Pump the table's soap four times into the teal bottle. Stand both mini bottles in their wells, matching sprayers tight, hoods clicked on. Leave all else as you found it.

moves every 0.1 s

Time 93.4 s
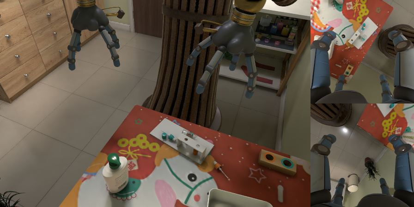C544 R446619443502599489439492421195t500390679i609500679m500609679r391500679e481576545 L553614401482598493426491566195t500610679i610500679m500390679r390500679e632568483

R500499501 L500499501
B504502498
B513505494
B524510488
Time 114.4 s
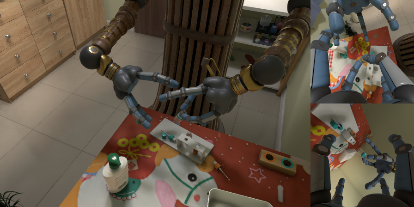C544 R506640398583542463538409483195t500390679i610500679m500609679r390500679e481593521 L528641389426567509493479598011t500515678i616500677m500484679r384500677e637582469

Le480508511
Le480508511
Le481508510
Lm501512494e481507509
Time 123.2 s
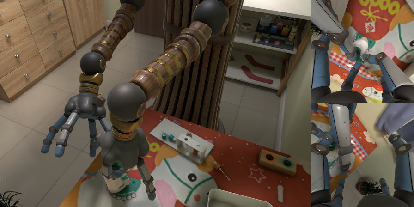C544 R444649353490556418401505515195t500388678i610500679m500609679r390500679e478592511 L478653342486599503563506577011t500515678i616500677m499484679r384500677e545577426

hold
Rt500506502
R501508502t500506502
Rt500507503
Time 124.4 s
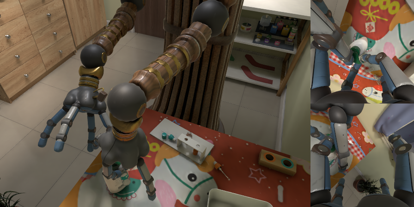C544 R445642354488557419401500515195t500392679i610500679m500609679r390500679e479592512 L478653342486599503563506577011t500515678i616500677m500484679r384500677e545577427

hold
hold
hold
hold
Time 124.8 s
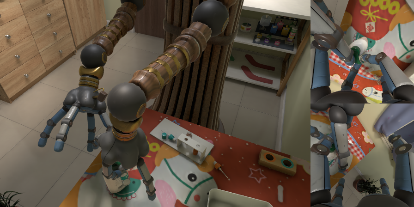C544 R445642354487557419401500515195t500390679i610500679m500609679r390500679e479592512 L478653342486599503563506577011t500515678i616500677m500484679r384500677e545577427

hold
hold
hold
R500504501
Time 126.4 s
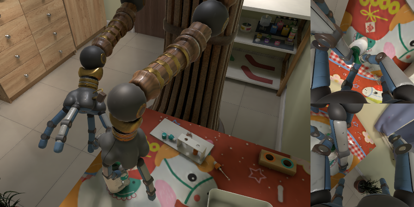C544 R444643353488557419401501515195t500393680i610500679m500609679r390500679e479592512 L478654341486599503563506577011t500515678i616500677m500485679r384500677e545577426

R501495501t500499499
R501504501t500497499
R500509501
R500513501
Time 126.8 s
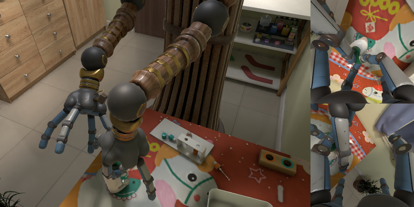C544 R444645353488557419401500515195t500390679i610500679m500609679r390500679e479592511 L478653342486599503563506577011t500515678i616500677m501485679r384500677e545577427

R500515501
R501517502t500501500
R501516502
R501513502
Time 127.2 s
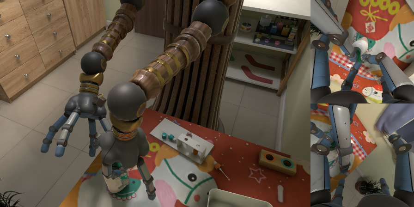C544 R444648353489556418401504516195t500387678i610500679m500609679r390500679e478592511 L478653342486599503563506577011t500515678i616500677m501485679r384500677e545577426

R501509503t500504501
R502501503
R502492503t500506502
R501486502
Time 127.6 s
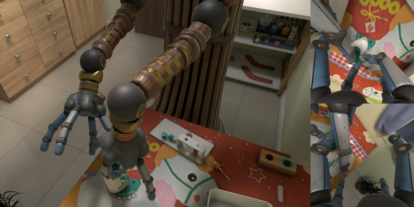C544 R444646353490557418401504515195t500390678i610500679m500609679r390500679e479592511 L478654342486599503563506577011t500515678i616500677m501485679r384500677e545577426

R501485501
R501489501
R501495501t500499500
R500504501t500498499
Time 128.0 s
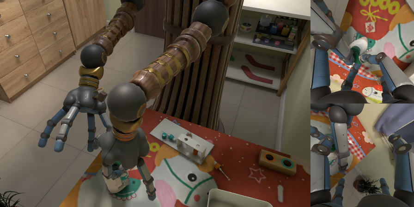C544 R445643353488557419401500515195t500392679i610500679m500609679r390500679e479592512 L478653342486599503563506577011t500515678i616500677m501485679r384500677e545577427

R500509501
R500513501
R501515501t500499500
R501517502 Lt500492496m499511494
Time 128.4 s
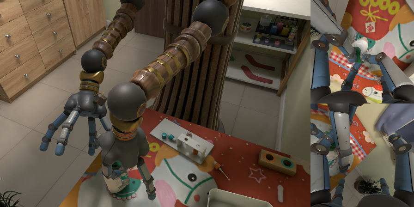C544 R445647353489556418401502515195t500388678i610500679m500609679r390500679e479592511 L478653342486599503563506577011t500515678i616500677m501485679r384500677e545577427

R501516502t500501501
R501513503t500503502
R501509503t500505502
R501501503
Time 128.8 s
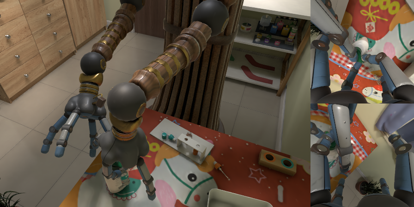C544 R444648353490556418401505516195t500387678i610500679m500609679r390500679e478592510 L478653342486599503563506577011t500515679i616500677m499485679r384500677e545577426

R501492503t500506502
R501487502t500505502
R501485501t500504502
R501489501
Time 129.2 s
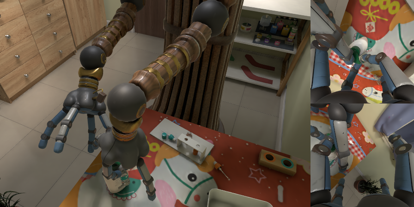C544 R444643353488557419401501515195t500393680i610500679m500609679r390500679e479592511 L478654341486599503563506577011t500515679i616500677m499485679r384500677e545577426

Rt500499499
Rt500497499
hold
hold
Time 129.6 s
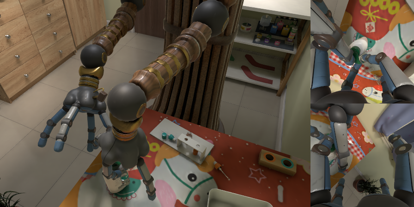C544 R444642354488557419401500515195t500390679i610500679m500609679r390500679e479592512 L478653342486599503563506577011t500515679i616500677m499485679r384500677e545577427

hold
hold
hold
hold
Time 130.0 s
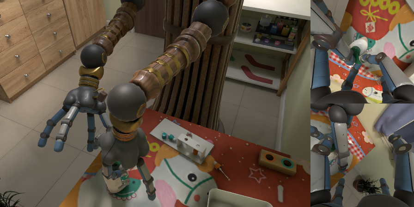C544 R444642354487557419401500515195t500390679i610500679m500609679r390500679e479592512 L478653342486599503563506577011t500515679i616500677m499485679r384500677e545577427

Lm502511494
R501498503
R502496512
R502493523501500501500 L502499500
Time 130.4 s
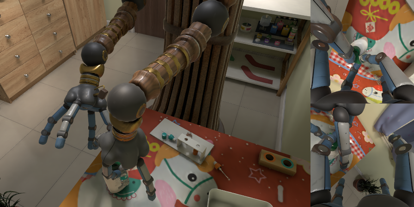C544 R445641357487558419401500515195t500390679i610500679m500609679r390500679e480593514 L478654341486599503563506577011t500515679i616500677m501485679r384500677e545577427

R496491534504500503500 L509497494499499500500m499511494
R487491540508499506500 L516493488498497501500
R472494539512498509500 L521483490496493502500
R457497535515498510500 L523473496493488502500
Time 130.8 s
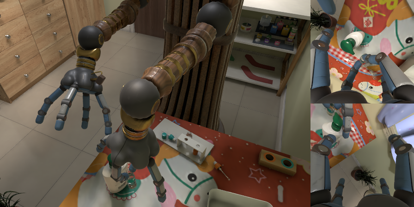C544 R436639374482567428402487512195t500390679i610500679m500609679r390500679e483593523 L485648337484599497557511582011t500515679i616500677m500485679r384500677e548579428

R449499532516497509500 L524462502491484503500
R446500530516497509500 L525453506491483504500
R446500528515497509500 L528450508491482504500
R448500527515497508500 L530453508492482505500
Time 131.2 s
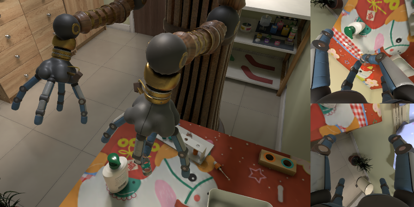C544 R412639387476579443404472502195t500390679i610500679m500609679r390500679e480593520 L496628339481596479532526591011t500515679i616500677m500485679r384500677e559586439

R453501525515497507500 L534460508493482506500
R459500521513497506500 L539468509494482507500
R466499518511498505500 L543476510494483507500
R474500515508499503500 L547482510495483507500
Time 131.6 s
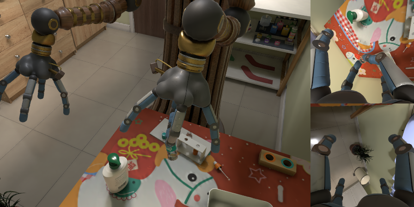C544 R395640397472586457406465492195t500390679i610500679m500609679r390500679e475592513 L514614341479591464504537593011t500515679i616500677m500485679r384500677e572591450

R486499508505499502500 L552489511497483508500
R497499503 L556496512498483508500
L558499512499483508500
R501499500 L559500512500483507500
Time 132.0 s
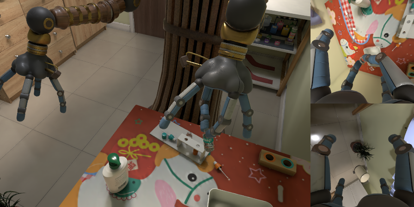C544 R393640398471587459407465490195t500390679i610500679m500609679r390500679e473592512 L539612346478587456475538589011t500515679i616500677m500485679r384500677e590593462

L559500511502483507500
L557501511503484507500
L557500511504484507500e521497519
L557499511505483506500e516497515
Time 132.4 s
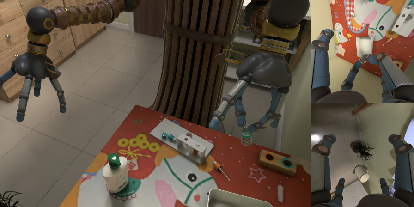C544 R393640398471587459407465491195t500390679i610500679m500609679r390500679e473592511 L565612350480587456449529581011t500515679i616500677m500485679r384500677e602592473

L557500511506483505500e508498510
L557502511508483505500e502500505
L553506510509483504500
L549512509510483503500
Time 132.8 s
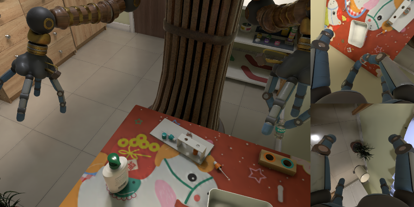C544 R393640398471587459407465491195t500390679i610500679m500609679r390500679e473592511 L589615355484591462428515567011t500515679i616500677m500485679r384500677e604592477

L545519508510483502500
L541526508511483501500
L536534507512482500500
L532540505512482500500
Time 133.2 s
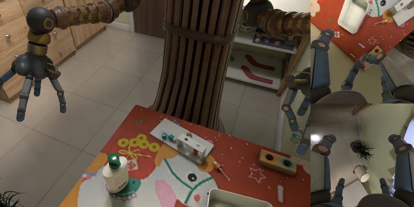C544 R393640398471587459407465491195t500390679i610500679m500609679r390500679e473592511 L607628358490596475412503547011t500515679i616500677m500485679r384500677e601593474

L527545505512483499500
L524545505512483498500
L521541505510485497500
L516536503508487497500
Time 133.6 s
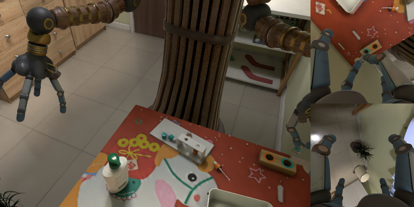C544 R393640398471587459407465491195t500390679i610500679m500609679r390500679e473592511 L618648360496599490403499524011t500515679i616500677m500485679r384500677e597593468

L510531502507490497500
L506525502505493498500
L503519502
L500513501500499499500
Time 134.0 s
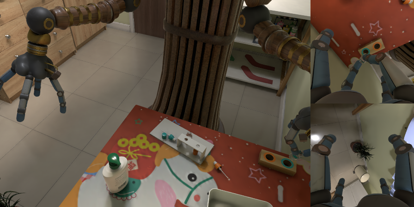C544 R393640398471587459407465491195t500390679i610500679m500609679r390500679e473592511 L620659360499600497401500515011t500515679i616500677m500485679r384500677e595593463

L499506501
hold
hold
L500499501
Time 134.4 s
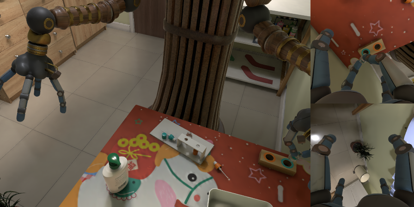C544 R393640398471587459407465491195t500390679i610500679m500609679r390500679e473592511 L620660360500600496401500515011t500515679i616500677m500485679r384500677e595593464

hold
hold
hold
hold
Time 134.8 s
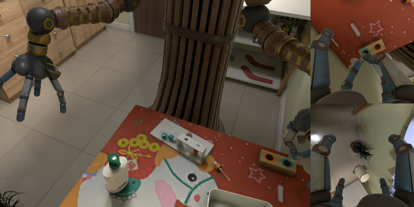C544 R393640398471587459407465491195t500390679i610500679m500609679r390500679e473592511 L620660360499600496401500515011t500515679i616500677m500485679r384500677e595593464

hold
hold
hold
L499505502501500500500
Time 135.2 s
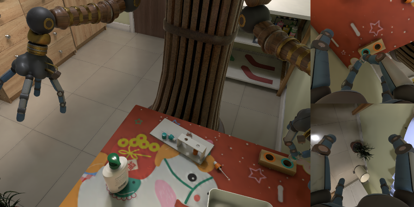C544 R393640398471587459407465491195t500390679i610500679m500609679r390500679e473592511 L620660360500600496401500515011t500515679i616500677m500485679r384500677e595593464

L498512502
L498513502502500500500
L499511502
L500508502
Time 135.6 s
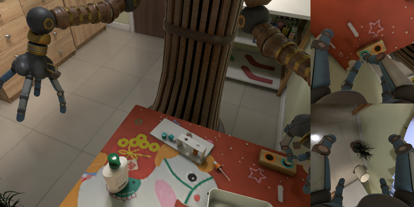C544 R393640398471587459407465491195t500390679i610500679m500609679r390500679e473592511 L619666361499600499401500515011t500515679i616500677m500485679r384500677e594593462

L500506501
L500504501
L500503501
L500502500
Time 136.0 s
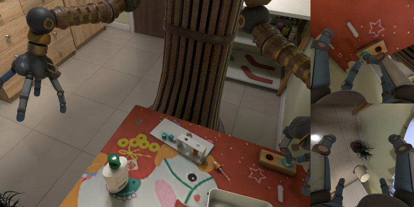C544 R393640398471587459407465491195t500390679i610500679m500609679r390500679e473592511 L619668361499600499401500515011t500515679i616500677m500485679r384500677e594593462

L500501499
L500501501498500500500
L500501503495500500500
L501500506490500501500
